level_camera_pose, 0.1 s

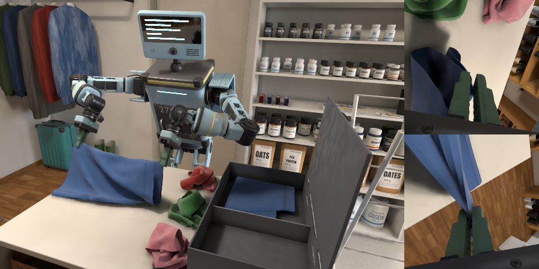R -544 480 1115, -23 82 -53, -31 -58 -75, 4. L -133 474 937, -22 82 -52, -31 -57 -76, 7. Base. Camera 1467, 1 35 94, 100 -4 0
R364620529477582447469442425004 L467618484478582448469443424007 B500500500

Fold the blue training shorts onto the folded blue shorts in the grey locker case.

R364620529477582447469442425006 L467618484478582448469443424004
